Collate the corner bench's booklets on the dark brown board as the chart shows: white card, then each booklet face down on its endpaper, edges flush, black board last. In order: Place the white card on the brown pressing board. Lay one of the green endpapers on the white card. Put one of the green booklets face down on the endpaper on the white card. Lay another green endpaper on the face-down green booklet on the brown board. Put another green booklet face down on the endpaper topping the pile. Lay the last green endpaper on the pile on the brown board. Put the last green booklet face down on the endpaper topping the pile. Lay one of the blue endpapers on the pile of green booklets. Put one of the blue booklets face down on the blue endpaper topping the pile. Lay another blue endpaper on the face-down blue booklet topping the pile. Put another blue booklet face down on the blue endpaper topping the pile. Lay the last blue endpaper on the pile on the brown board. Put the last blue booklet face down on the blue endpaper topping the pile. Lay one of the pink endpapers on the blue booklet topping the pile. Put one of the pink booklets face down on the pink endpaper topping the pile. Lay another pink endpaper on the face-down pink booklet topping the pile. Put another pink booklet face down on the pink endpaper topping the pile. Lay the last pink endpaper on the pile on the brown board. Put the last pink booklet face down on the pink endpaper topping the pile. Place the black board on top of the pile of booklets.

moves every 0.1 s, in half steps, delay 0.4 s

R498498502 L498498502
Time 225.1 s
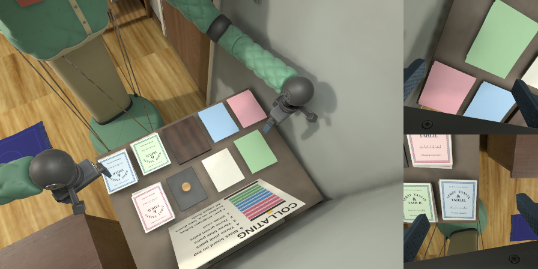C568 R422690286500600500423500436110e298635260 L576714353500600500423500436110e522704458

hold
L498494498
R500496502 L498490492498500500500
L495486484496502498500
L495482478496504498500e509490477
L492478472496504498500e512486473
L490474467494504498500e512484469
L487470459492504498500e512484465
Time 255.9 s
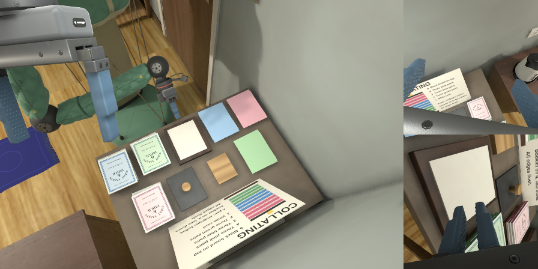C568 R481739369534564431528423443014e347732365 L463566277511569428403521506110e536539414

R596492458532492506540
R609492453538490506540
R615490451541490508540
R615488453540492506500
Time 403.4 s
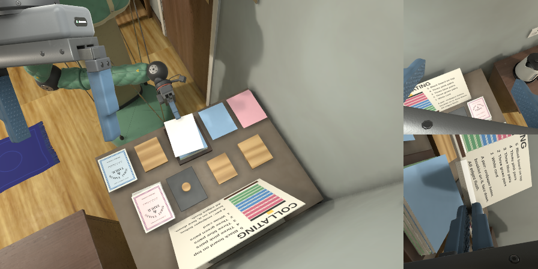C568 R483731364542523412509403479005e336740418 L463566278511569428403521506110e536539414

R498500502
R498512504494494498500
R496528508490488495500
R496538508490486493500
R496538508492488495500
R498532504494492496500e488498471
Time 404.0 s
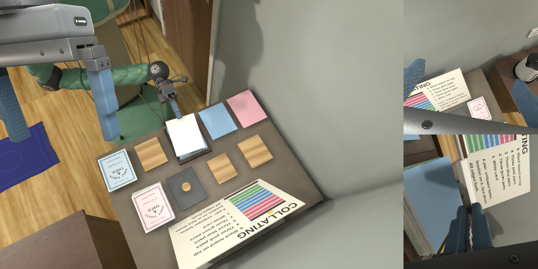C568 R484732364542522412510403480005e335740417 L463566278511569428402521506110e536539414

R498524502e499500478
hold
R500502502
hold
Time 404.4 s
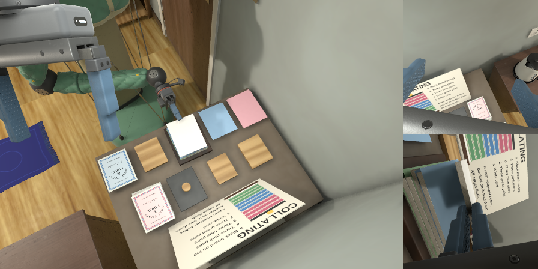C568 R483740366550515415508401487005e329739411 L463566278511569428403521506110e536539414

hold
hold
R498498502500500502514
R500498502500500502509
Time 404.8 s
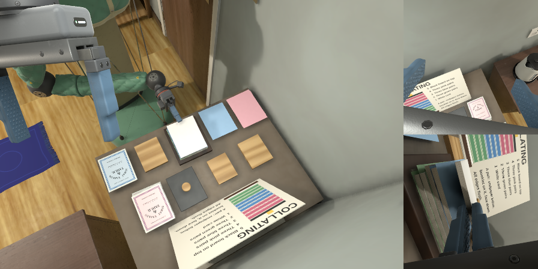C568 R483742366551513415507401488005e329739410 L463566278511569428403521506110e536539414

hold
hold
hold
hold
R498498502502500500500
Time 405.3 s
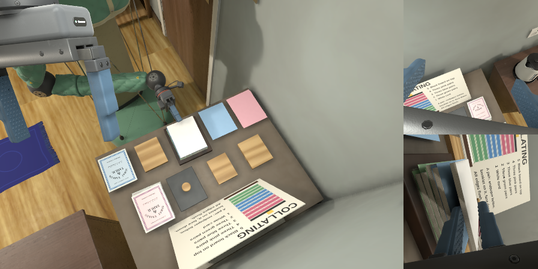C568 R483743366551514415508401488014e329739410 L463566278511569428403521506110e536539414

R498500502517500509500
R498502502531500518500
R498502504542500523500
R495502508544500525500
R491498519533500520500
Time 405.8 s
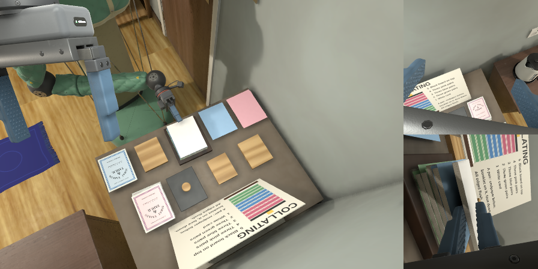C568 R483743366551516415508401487014e329739410 L463566278511569428403521506110e536539414

R486494525521500513500
R489474519515500509500
R495452510517500511500e536504502
R498440504517500511500
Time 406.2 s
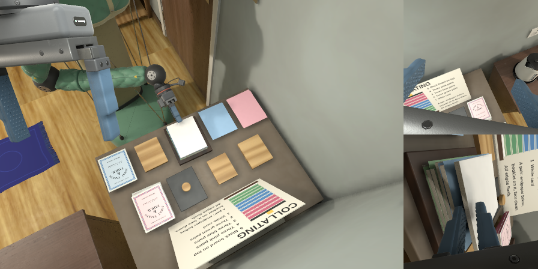C568 R483743366546547425524412459014e333739417 L463566278511569428403521506110e536539414

R498442502515500509500
R498462502
R498484500
hold
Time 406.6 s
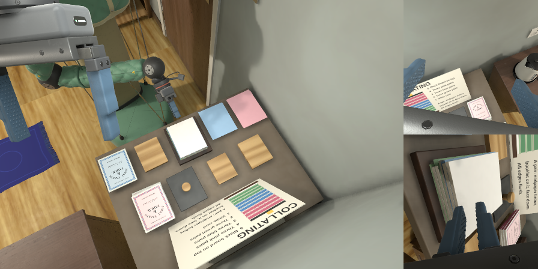C568 R481736370541561432532421448014e338740421 L463566278511569428403521506110e536539414

hold
hold
hold
hold
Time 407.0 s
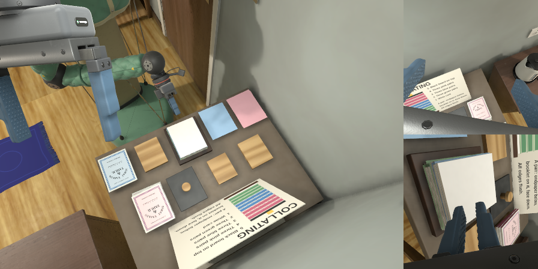C568 R481731370540564434534423445014e341740421 L463566278511569428402521506110e536539414

R500498500
hold
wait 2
R527496518500502500506
R558494536
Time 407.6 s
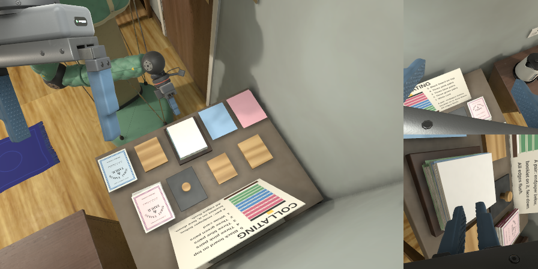C568 R481731369540564434533423445014e342740421 L463566278511569428402521506110e536539414

R581492547500504498500
R591496552
R594516554500502500500e591494516
R596536554498502500500e586496473
R581548545e571496454
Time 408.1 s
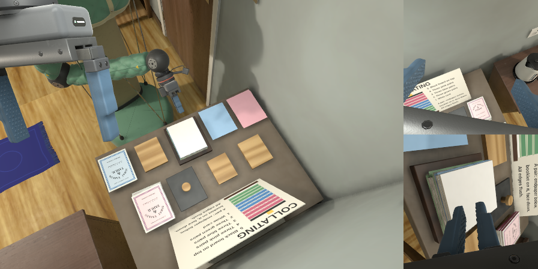C568 R489731374539564434533423445020e353740425 L463566278511569428403521506110e536539414

R564548536500502498500e558496438
R535532522e537498452
R510510507e518500473
R498498502
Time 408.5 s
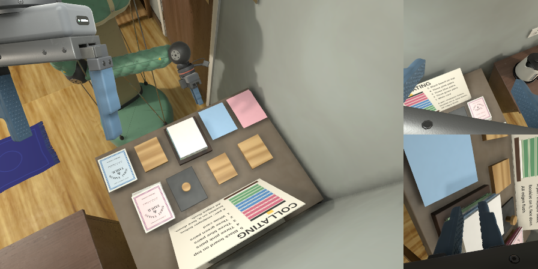C568 R507734384537563432531423445020e366739426 L463565278511569428402521506110e536539414

hold
hold
hold
R498518504498502500500
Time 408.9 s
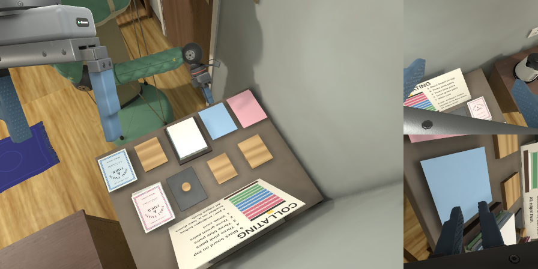C568 R516741389537563432530422445020e373739418 L463566278511569428402521506110e536539414

R499538510498506500500
R499550514498506498500
R499550512498504498500
R498544504
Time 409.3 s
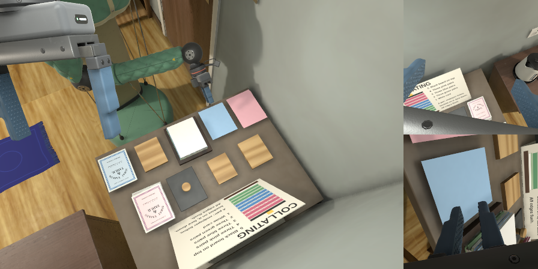C568 R516742389537563432530422445020e373739418 L463565278511569428402521506110e536539414

R500534496
R503520488
R505506484
R503492488
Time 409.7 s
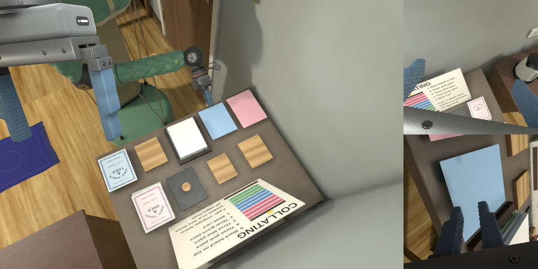C568 R516753391535562429528421445020e372739420 L463566278511569428402521506110e536539414

R502484494
R498480500
R498480502
R496486502
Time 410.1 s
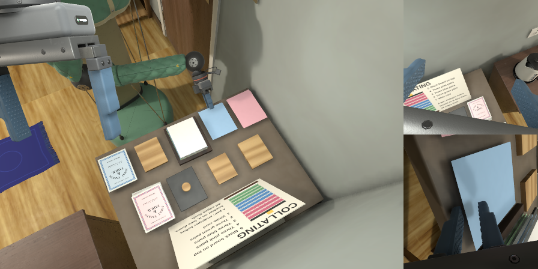C568 R517756389535562430528421445020e372739419 L463565278511569428402521506110e536539414

hold
hold
R498498500500502500480
hold
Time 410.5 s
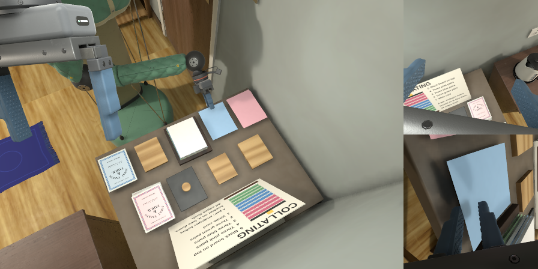C568 R517754388535562430528421445020e373739419 L463566278511569428402521506110e536539414

hold
hold
hold
hold
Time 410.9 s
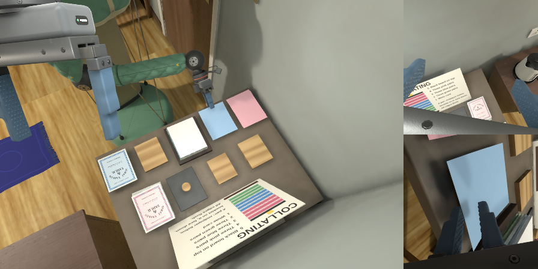C568 R517753389535562429528421445012e373739419 L463566278511569428402521506110e536539414

hold
hold
hold
R496496500
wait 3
R502474494488500493500
R503450488475500487500
R505432484467500484500e503500456
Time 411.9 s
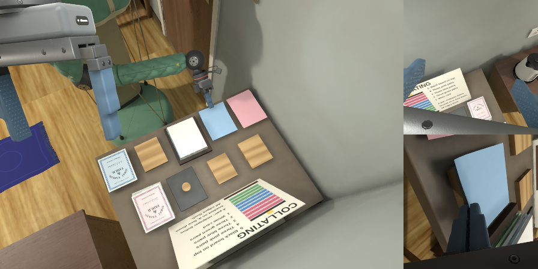C568 R517753389534562429528421445001e373739419 L463566278511569428402521506110e536539414

R507424484463498482500
R507416480461500480500
R507412482461500480500
R507414484467500484500
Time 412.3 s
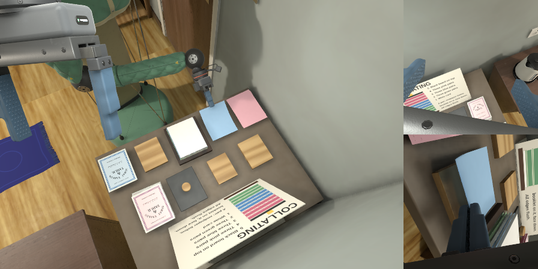C568 R518747387538552423523414454001e373739417 L463566278511569428402521506110e536539414

R501422484475500487500
R475434480486500493500e492498460
R444446469
R415462455
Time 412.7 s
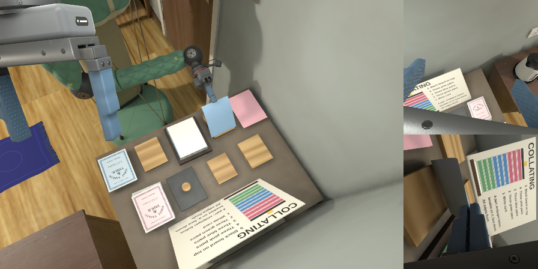C568 R520728383543521412510402481001e374739406 L463566278511569428402521506110e536539414

R399474448
R390486445504502502500e407502462
R397498448510502505500e414498469
R407504452516502507500e422496477
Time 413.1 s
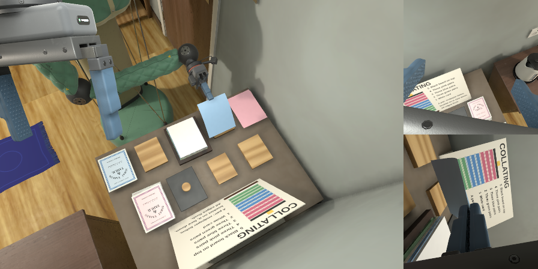C568 R513717378544515411507401487001e371739401 L463566278510569428402521506110e536539414

R426506462516502507500e441496486
R457502479510502505500
hold
hold
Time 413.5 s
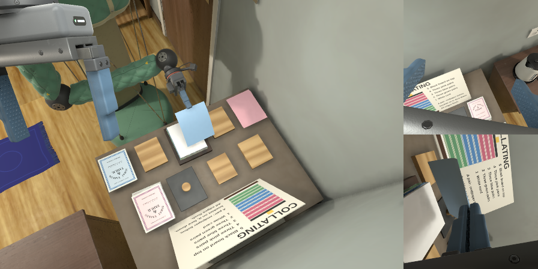C568 R489716365543523413510403479001e346739393 L463566278511569428403521506110e536539414

hold
hold
hold
R500498502
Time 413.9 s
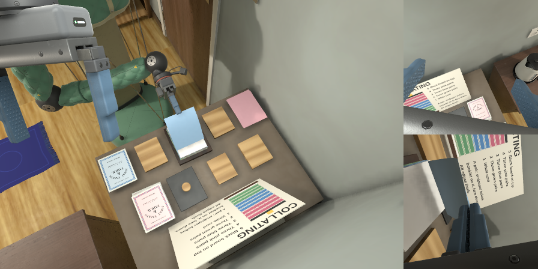C568 R484717362542528414512404475001e342739392 L463566278511569428403521506110e536539414

hold
R500498504
hold
hold
hold
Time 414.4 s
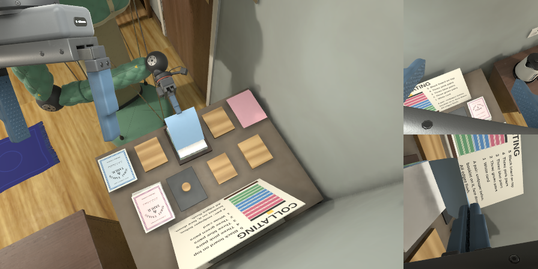C568 R484717362542528413512404475001e342739392 L463566278511569428403521506110e536539414

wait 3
R500520500508500504500
R500546498516500507500
R500562500525500511500
R500570502529500514500
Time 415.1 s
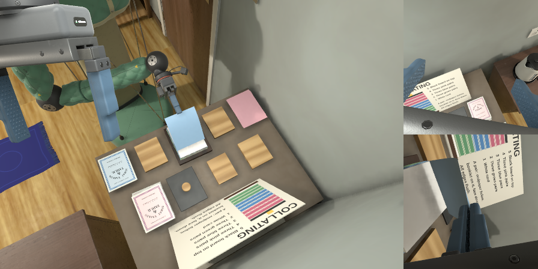C568 R484717363542528413512404475001e342739393 L463566278511569428403521506110e536539414

R495572512535500518500
R491566521541500520500e516502525
R491550521535500516500e517502519
R493536512527500512500
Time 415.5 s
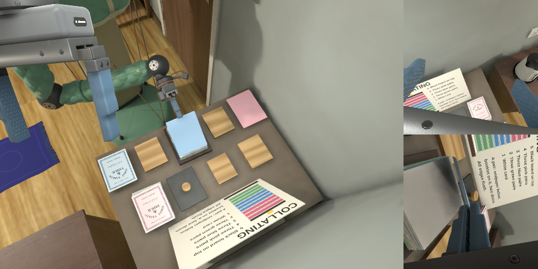C568 R484729362539544419519410460001e342740397 L463566278511569428403521506110e536539414

R495524508517500509500
R498514504512500505500
R498508504
hold
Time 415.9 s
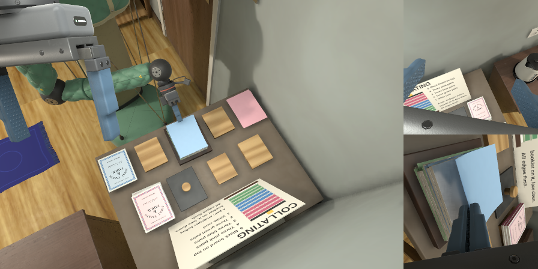C568 R483741365532566432529425440001e344740402 L463566278511569428403521506110e536539414

hold
hold
hold
R498498500500500500515
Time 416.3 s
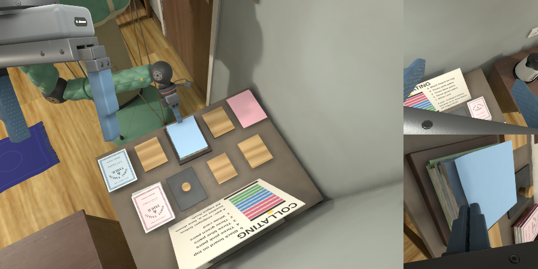C568 R483743366531571436531429436001e345740403 L463566278511569428402521506110e536539414

R498498500500500500513
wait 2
R498498504
R496498508
R493496514
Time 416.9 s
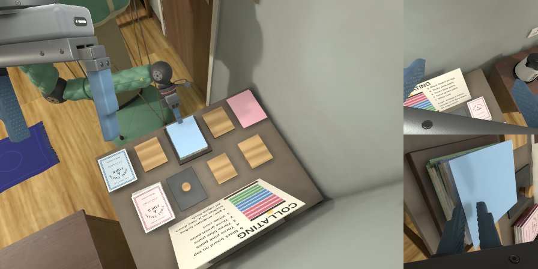C568 R483743365531571436531429436014e345740403 L463566278511569428402521506110e536539414

R491496519
R493492518
R497476510496500498500
R500456502492500496500
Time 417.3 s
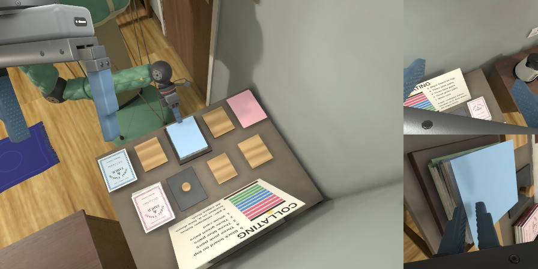C568 R482743366531571436531429436014e344740403 L463566278511569428402521506110e536539414

R500444498490500495500
R500444498490500495500
R500464498
R500484500
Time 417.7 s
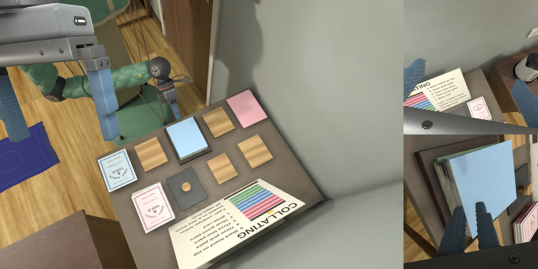C568 R481738369532569434530427438014e344740404 L463566278511569428403521506110e536539414

R500496502498500500500
hold
R498498502
hold
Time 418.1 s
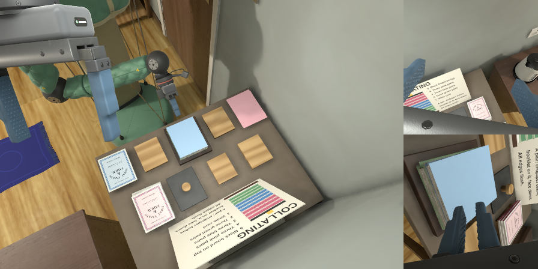C568 R481731368533565431528424441014e345740403 L463566278511569428402521506110e536539414

hold
R480496493507516482510
R461496484514532465500
R443496477519542451500
R434496474521548443500e442494570
R428496470524554436500e441490580
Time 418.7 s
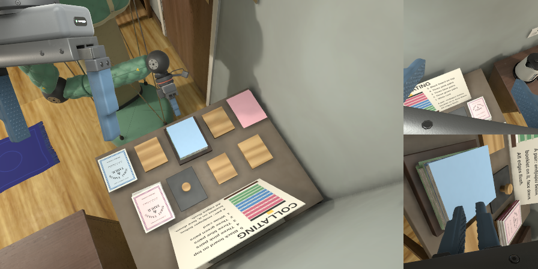C568 R481731368533564431527423442014e344740405 L463566278511569428403521506110e536539414

R424496469526558430500e446484594
R422496467528560428500e448478603
R420496467530558426500e456474607
R422496469528556428500e468472604
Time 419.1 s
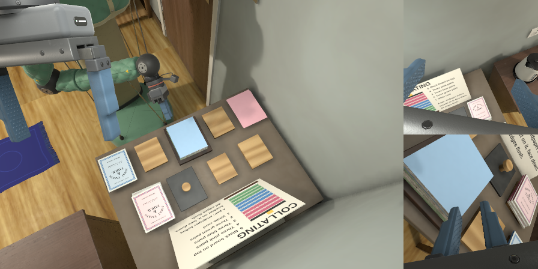C568 R469731363535562430479432430024e331739421 L463565278511569428403521506110e536539414

R424498469528556428500e478468606
R424502469530556428500e486464603
R424510469530554428500e472470564
R422522469530554428500e471470558
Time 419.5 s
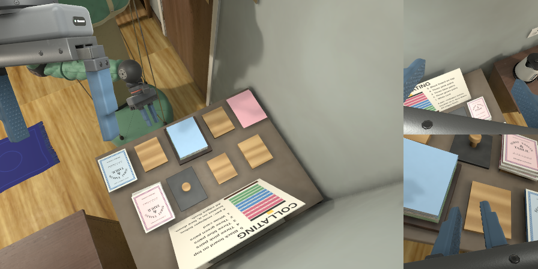C568 R455730356536560428430467437024e322735438 L463565278511569428403521506110e536539414

R422528467530552428500e480470559
R422534469530552426500e490468565
R426538470530550428500e493474553
R428540472530548430500e497476544
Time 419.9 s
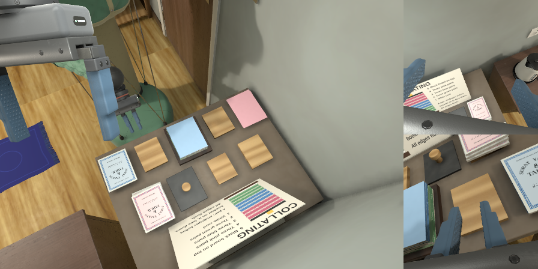C568 R438732348538556426408529475024e314726460 L463565278511569428402521506110e536539414

R432540472528544432500e498482534
R441534478525538442500e497488520
R453526481519530455500e501494514
R471516490512518471500
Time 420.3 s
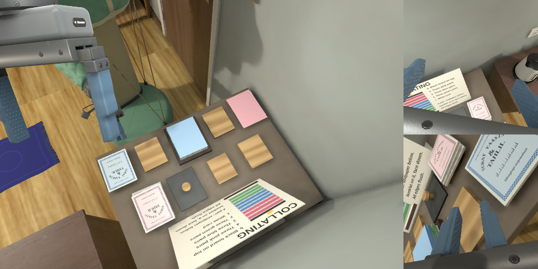C568 R422740341539553425434573518024e310719473 L463566278511569428403521506110e536539414

R488506497505508488500
hold
hold
hold
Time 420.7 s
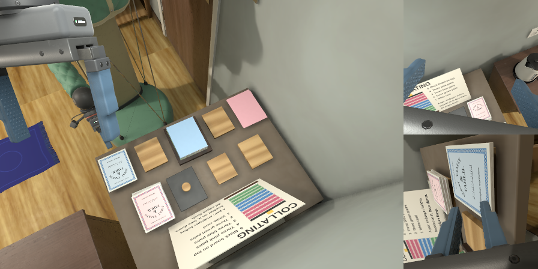C568 R411747336540550424474586543024e309716477 L463566278511569428403521506110e536539414

hold
hold
Re489506481
Re474508470
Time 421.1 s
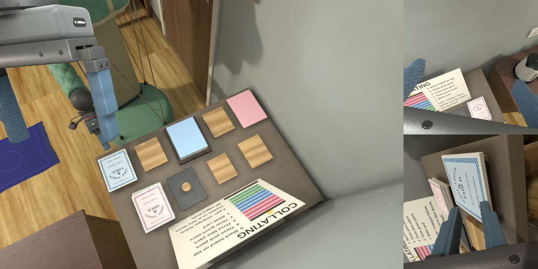C568 R410747336540550424477586545024e310716478 L463566277511569428403521506110e536539414

Re468508464
R500498500e474508466
R504504498498502498500
R506512496496504498500e533508510
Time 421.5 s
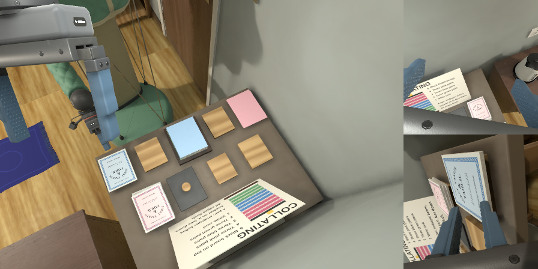C568 R410747336540550424477586545024e307716476 L463566278511569428403521506110e536539414

R506518494494504498500e543508515
R506522496
R502524496498502498500
R500524498
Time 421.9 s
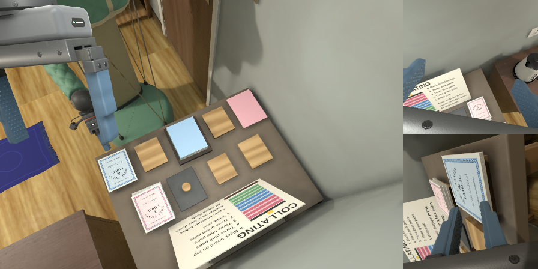C568 R410748335540549423478587544024e304717473 L462566277511569428403521506110e536539414

R500516498
R502510494
R505504488
R509498485
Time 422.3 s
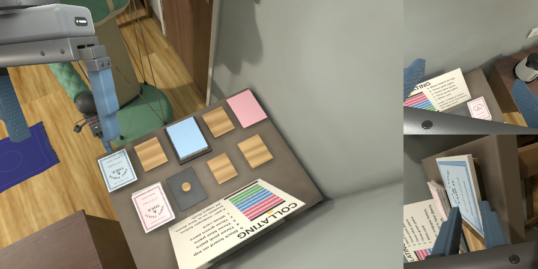C568 R411754334539547421480588542024e311718476 L463566278511569428402521506110e536539414

R507496490
hold
hold
hold
